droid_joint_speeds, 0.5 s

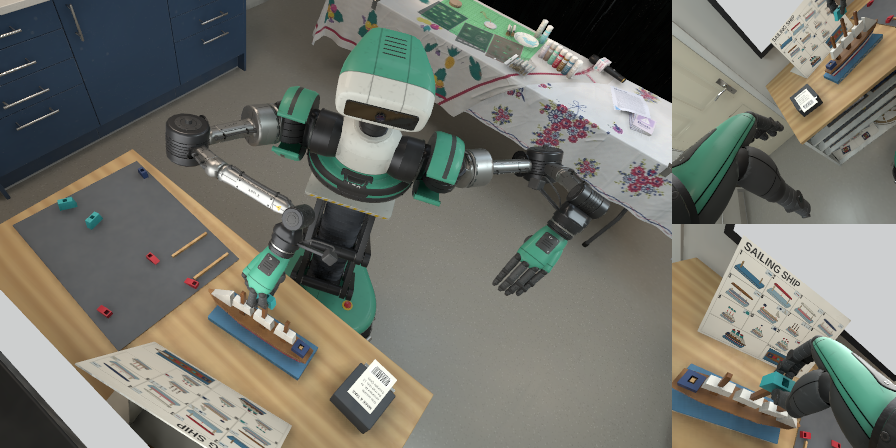R joints 113 42 -93 115 65 -93 93, 507 -115 251, 4 0 -100, 93 -36 3, 12, tips 15 32 124, 24 58 126, 6 60 125, -10 42 56, -22 42 51. L joints 92 118 -50 120 124 -84 -18, 297 412 364, 0 0 -100, -87 49 1, 96, tips 15 12 123, 21 -106 124, 4 -106 125, -13 -107 122, -28 -104 102. Torso joints 244. Base. Camera 894 -8 1146, -59 -1 -81, -25 95 17

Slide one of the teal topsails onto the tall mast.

[-0.06, 0.01, -0.03, 0.03, -0.07, 0.03, 0.04, 1.00, 0.000, 0.000, 0.000, 0.000, 0.000, 0.000, 0.000, 0.000, 0.000, 0.000, 0.000, 0.000, 0.000, 0.000, 0.000, 0.00, 0.00, 0.00, 0.00, 0.00, 0.00, 0.00, 0.00, 0.000, 0.000, 0.000, 0.000, 0.000, 0.000, 0.000, 0.000, 0.000, 0.000, 0.000, 0.000, 0.000, 0.000, 0.000, 0.000, 0.000, 0.000, 0.000]
